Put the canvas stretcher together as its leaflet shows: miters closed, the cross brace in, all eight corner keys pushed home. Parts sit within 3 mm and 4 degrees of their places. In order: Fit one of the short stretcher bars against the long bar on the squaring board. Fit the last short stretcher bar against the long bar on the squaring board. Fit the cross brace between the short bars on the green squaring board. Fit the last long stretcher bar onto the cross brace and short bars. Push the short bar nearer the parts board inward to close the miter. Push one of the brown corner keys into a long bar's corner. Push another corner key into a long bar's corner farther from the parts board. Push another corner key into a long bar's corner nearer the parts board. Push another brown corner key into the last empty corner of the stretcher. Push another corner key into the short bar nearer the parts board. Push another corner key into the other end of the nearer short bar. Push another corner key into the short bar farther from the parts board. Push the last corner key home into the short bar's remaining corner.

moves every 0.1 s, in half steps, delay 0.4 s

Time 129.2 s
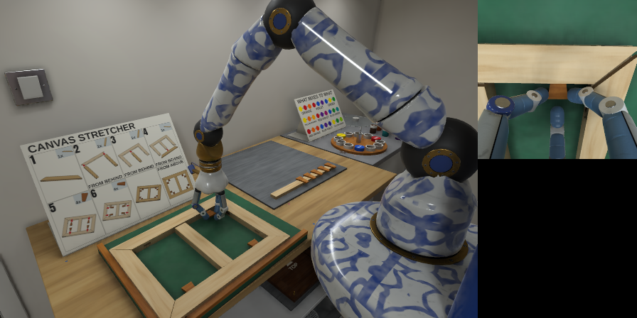C524 R482619425502600500597498526022t500478647i519512648m488507645e524493394

Rt500501500m496502501
R500498500t500496500i504502500m493504501
R502492499t500490500i509505500m489506501
R502484499t500485500i513507500m486508501
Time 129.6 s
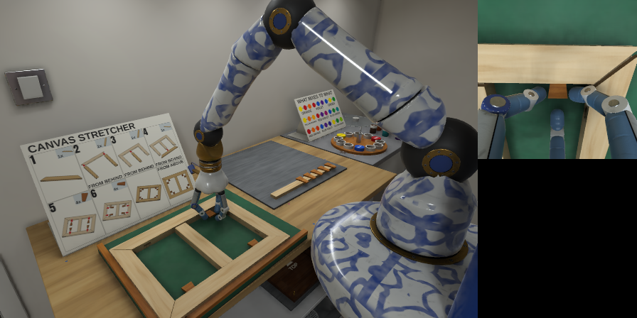C524 R482619425502600500597498526030t500475647i521513647m483510645e524493394

R502476499t500485500i513507500m486508500
R501472497500498500500
R501468497i505503500
R494470502500482500500
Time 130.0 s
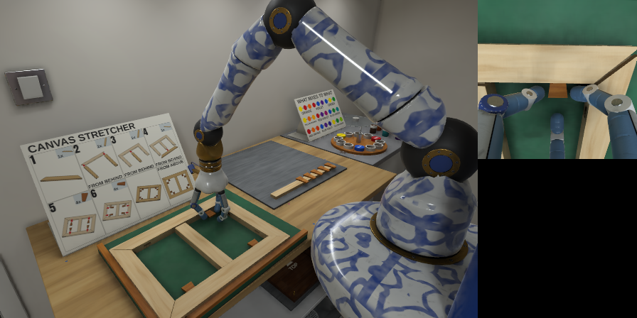C524 R482618425502600500597498526041t500471647i525515647m476514646e524492394

R485474503500454500500
R476482504500430500500
R471494503500418500500
R469500504500412500500
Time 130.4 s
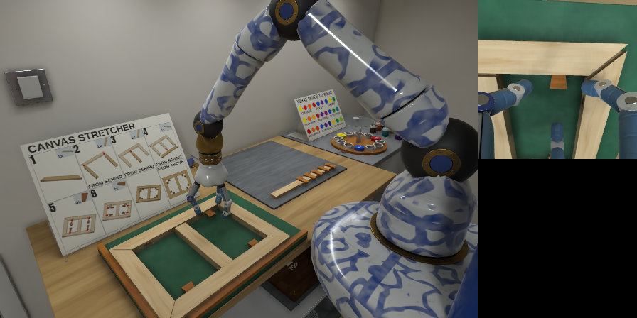C524 R482612425502600501596498527070t500457647i537521647m462521647e526489392

R469502504500410500500e503520534
R469502504500408500500
R469502504501410502500
R468500502499412503500
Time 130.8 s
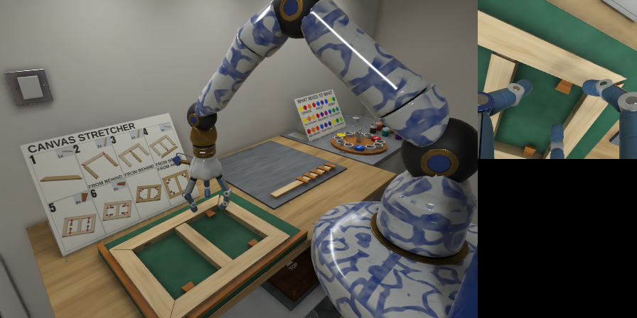C524 R477608425501600501573499568072t500456647i538522647m462522647e528489395

R469500504499410503500
R472502504501412502500
R473502503501418502500
R478500503501434502500
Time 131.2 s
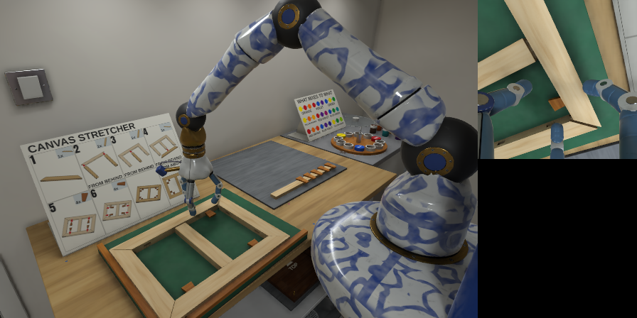C524 R471609426502600500514499599072t500456647i538522647m462522647e528494402

R484500501501454502500
R490510499501474502500
R496528501
R500536500
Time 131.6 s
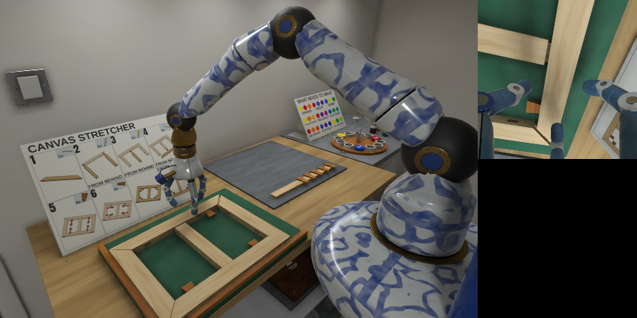C524 R464610427501600500450501587072t500456647i538522647m462522647e527499407

R500530500
R502520499
R500512500
R502506499
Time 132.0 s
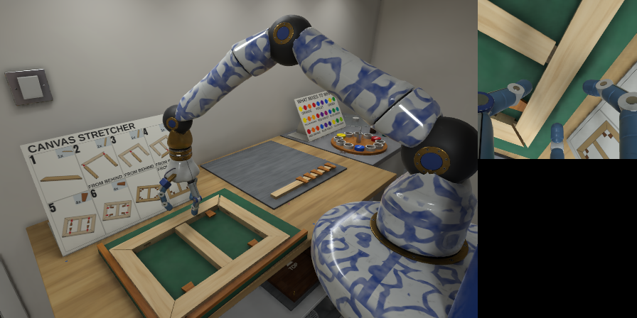C524 R462613427500600500432500573072t500456647i538522647m462522647e526503409

R504502495
R507500493e506498506
R507498493e508496504
R507500493
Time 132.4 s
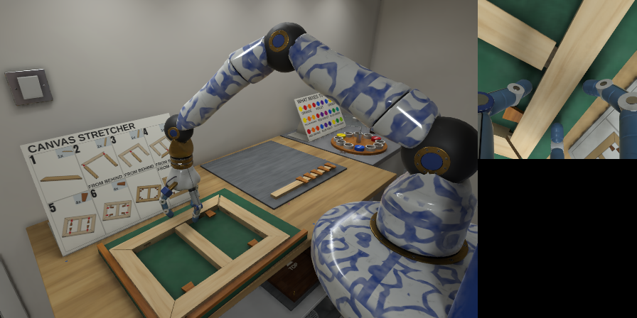C524 R462618427500600500432500573072t500456647i538522647m462522647e525505409

R507500493
R506500494
R505500497
hold
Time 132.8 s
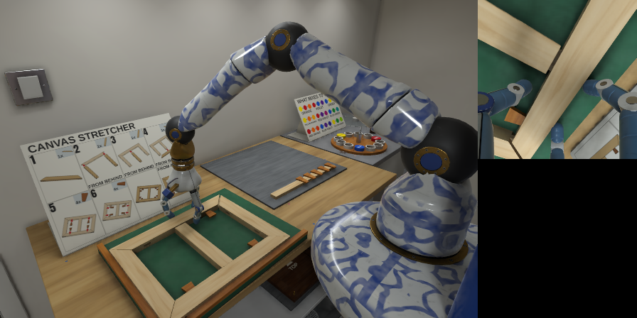C524 R463618426500600500432500573072t500456647i538522647m462522647e526505410

hold
R498498504i500499500
R494492506m500499500
R494478506
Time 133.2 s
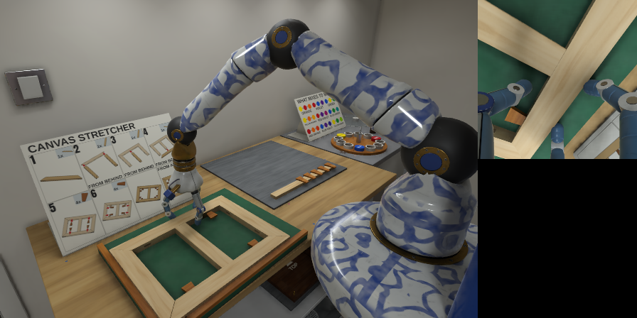C524 R464618425500600500432500573072t500456647i538523647m462523647e526504409

R498466504
R502462503
R511462505502496503500t500503500i497498500m502499500
R541464518512488511500t500509500i493496500m507496500
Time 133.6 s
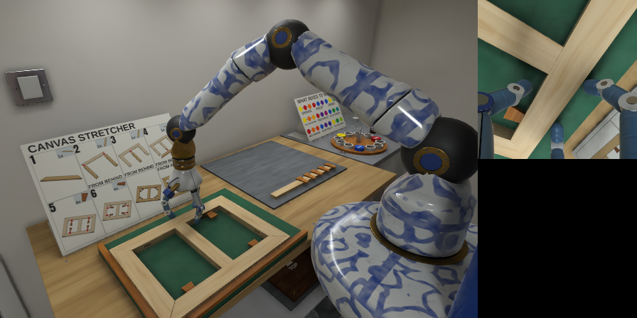C524 R463617426500600500432500573072t500456647i538522647m461522647e526504409

R574466532521480520500t500512500i489494500m510494500
R600470542526474524500t500513500i489494500m510494500
R610478549528472520500t500506500i490494500m511494500
R614486552524470511500t500506500i495497500m504498500
